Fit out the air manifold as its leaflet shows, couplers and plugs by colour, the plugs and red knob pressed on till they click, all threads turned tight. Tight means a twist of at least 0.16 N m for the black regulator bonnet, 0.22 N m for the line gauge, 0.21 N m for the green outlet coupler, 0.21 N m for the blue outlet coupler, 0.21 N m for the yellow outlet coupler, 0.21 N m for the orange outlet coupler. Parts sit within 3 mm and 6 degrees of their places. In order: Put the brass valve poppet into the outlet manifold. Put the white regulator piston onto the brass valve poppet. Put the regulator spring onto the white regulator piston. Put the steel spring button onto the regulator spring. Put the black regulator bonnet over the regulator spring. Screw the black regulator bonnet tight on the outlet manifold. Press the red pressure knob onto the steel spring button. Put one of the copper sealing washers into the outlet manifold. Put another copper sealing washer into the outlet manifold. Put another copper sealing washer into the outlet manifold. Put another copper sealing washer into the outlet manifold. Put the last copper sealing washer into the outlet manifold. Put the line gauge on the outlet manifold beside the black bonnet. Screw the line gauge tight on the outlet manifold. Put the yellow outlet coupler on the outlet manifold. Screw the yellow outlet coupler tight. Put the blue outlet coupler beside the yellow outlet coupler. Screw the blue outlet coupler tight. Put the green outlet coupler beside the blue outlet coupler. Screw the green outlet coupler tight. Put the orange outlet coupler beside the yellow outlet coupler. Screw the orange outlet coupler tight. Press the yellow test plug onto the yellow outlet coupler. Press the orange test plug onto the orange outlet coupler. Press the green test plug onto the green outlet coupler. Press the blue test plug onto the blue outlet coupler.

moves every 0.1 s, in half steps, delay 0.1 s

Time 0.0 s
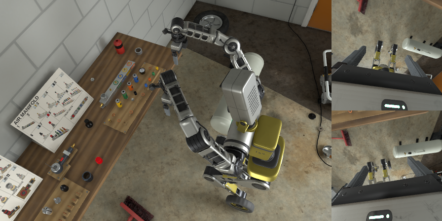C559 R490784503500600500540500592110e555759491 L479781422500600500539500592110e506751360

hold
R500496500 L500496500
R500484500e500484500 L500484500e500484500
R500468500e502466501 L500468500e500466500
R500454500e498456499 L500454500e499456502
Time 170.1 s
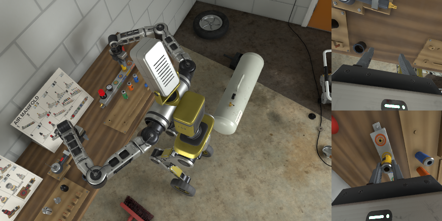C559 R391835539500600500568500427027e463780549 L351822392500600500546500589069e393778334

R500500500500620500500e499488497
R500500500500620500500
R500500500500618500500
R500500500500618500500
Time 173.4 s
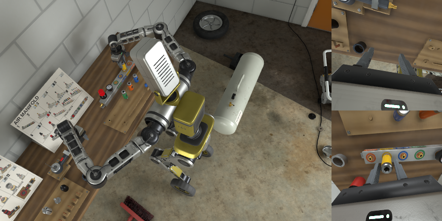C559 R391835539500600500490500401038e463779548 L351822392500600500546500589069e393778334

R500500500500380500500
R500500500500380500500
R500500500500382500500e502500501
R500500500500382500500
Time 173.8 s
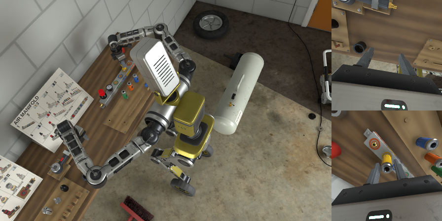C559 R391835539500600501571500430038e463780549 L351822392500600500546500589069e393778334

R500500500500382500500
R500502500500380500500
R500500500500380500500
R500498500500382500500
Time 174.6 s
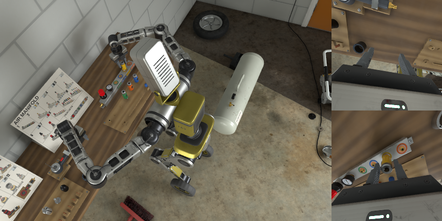C559 R391835539500600500557500582027e463781549 L351822392500600500546500589069e393778334

R500502500500568500500
R500502500500610500500
R500502500500620500500
R500502500500620500500
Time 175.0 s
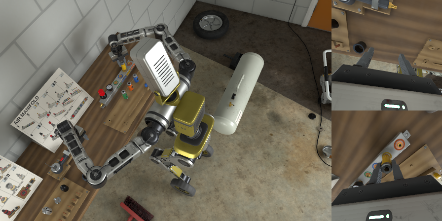C559 R392835539500600500596500529027e463781549 L351822392500600500546500589069e393778334

R500502500500620500500
R500502500500620500500e501488498
R500502500500618500500
R498502499500618500500
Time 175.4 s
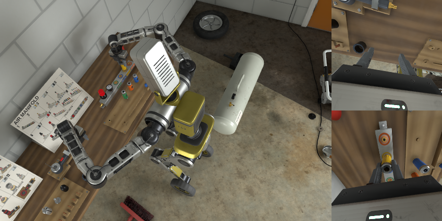C559 R392835539500600500582500443027e463780549 L351822392500600500546500589069e393778334

R498502499500620500500
R498502499500620500500
R500502500500620500500
R500502500500618500500
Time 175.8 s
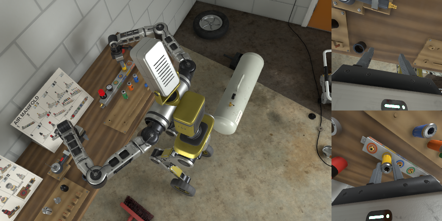C559 R392835539500600500506500400027e463779548 L351822392500600500546500589069e393778334

R498502499500618500500e499490497
R498502499500620500500
R498502499500620500500
R500502500500620500500
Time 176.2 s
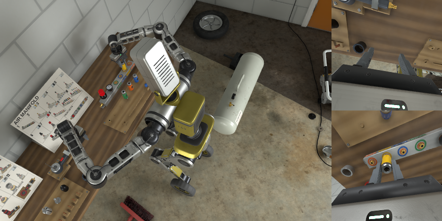C559 R392835539500600500426500433027e463777548 L351822392500600500546500589069e393778334

R500502500500620500500
R500502500500618500500
R500502500500618500500e499488497
R500502500500620500500
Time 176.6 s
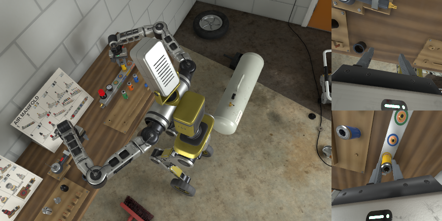C559 R392835539500600500401500515027e463776548 L351822392500600500546500589069e393778334

R500502500500620500500
R500502500500620500500
R500502500500610500500
R500502500500568500500
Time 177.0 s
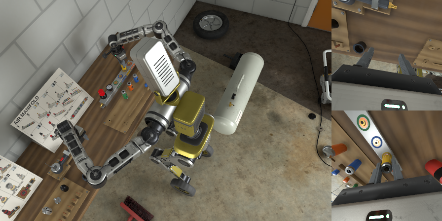C559 R391836539500600500448500586027e463774547 L351822392500600500546500589069e393778334

R500502500500526500500
hold
hold
R500502500500454500511
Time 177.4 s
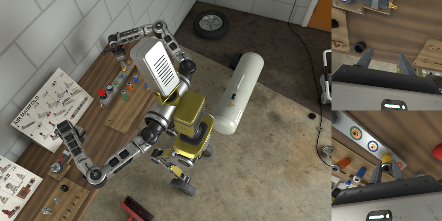C559 R391836539500600500459500591027e463774547 L351822392500600500546500589069e393778334

R500502500500408500500
R500500500500392500500e500502500
R500498500500392500500
R500498500500392500500
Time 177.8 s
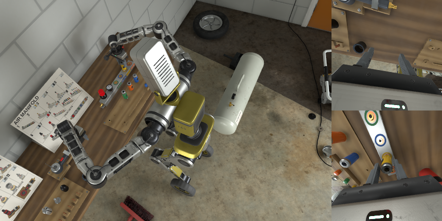C559 R391836539500600500408501539038e463775547 L351822392500600500546500589069e393778334

R500500500500392500500
R499500502499392502500
R500500500500392500500
R500500500500392500500
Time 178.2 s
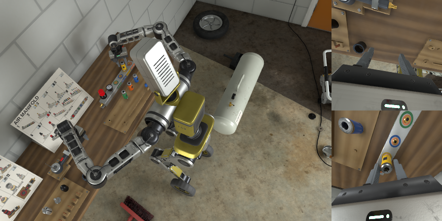C559 R392836539501600500408500460038e463777548 L351822392500600500546500589069e393778334

R500500500500392500500
R500500500500392500500e500500500
R500500500500392500500
R500500500499392502500
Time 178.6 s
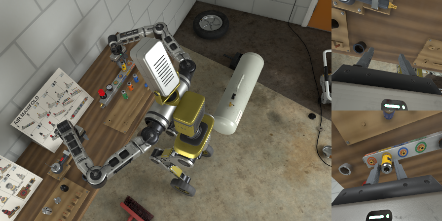C559 R391836539501600500466500406038e463778548 L351822392500600500546500589069e393778334

R500502500500392500500
R500500500500392500500
R498498499500392500500
R500500500500392500500
